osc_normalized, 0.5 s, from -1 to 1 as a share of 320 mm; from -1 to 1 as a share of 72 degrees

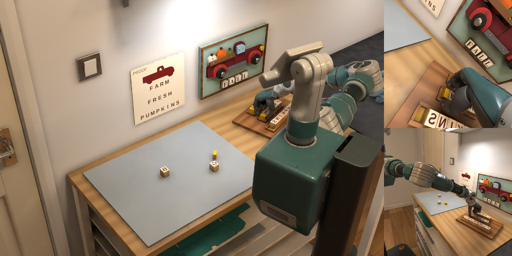R 448 -563 45, -1 1 -100, 100 -5 -1, 22, tips 14 21 124, 15 73 125, 6 44 74, -10 41 65, -21 39 59. Base. Camera -325 937 1220, 48 -64 -60, -80 -61 0

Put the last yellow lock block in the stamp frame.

[0.010, 0.129, 0.114, -0.007, 0.000, -0.107, 0.53, 0.000, 0.000, 0.000, 0.000, 0.000, 0.000, 0.000, 0.000, 0.000, 0.000, -0.003, 0.003, 0.000, 0.000, 0.000, 0.000, 0.000, 0.000]
